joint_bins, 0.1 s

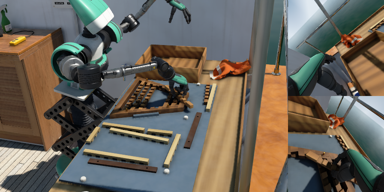R joints 117 46 -104 97 102 -48 6, 580 -90 902, -8 8 -99, 73 69 -1, 0, tips 14 32 125, 21 61 126, 6 34 76, -12 63 122, -19 33 63. L joints 57 83 0 99 84 -98 9, 462 473 1101, 0 0 -100, -100 0 0, 96, tips 15 12 123, 21 -106 124, 4 -106 125, -12 -107 122, -28 -104 102. Torso joints 165. Base. Camera 923 -1483 1677, -31 82 -48, 95 32 -6

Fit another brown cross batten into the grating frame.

130 128 130 128 130 125 128 0 128 128 128 128 128 128 128 128 128 128 128 128 128 128 128 127 128 129 128 128 128 128 255 128 128 128 128 128 128 128 128 128 128 128 128 128 128 128 128 128 128 128
